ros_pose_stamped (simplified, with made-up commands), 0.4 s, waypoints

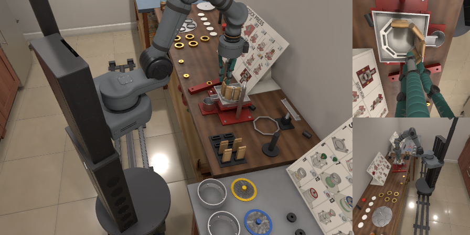R 522 -115 937, 0 0 -100, -95 -32 0, 23. Base. Camera -219 -708 1648, 42 55 -72, 79 -62 -1
pose: {position: {x: 0.5223, y: -0.1154, z: 0.9367}, orientation: {x: 0.812, y: -0.583, z: 0.001, w: 0.001}}
gripper: {position: 0.0230}
base: {forward: 0.0000, left: 0.0000, turn_left: 0.000}

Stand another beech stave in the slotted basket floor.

pose: {position: {x: 0.5072, y: -0.1304, z: 0.9788}, orientation: {x: 0.813, y: -0.583, z: 0.001, w: 0.001}}
base: {forward: 0.0000, left: 0.0001, turn_left: 0.000}
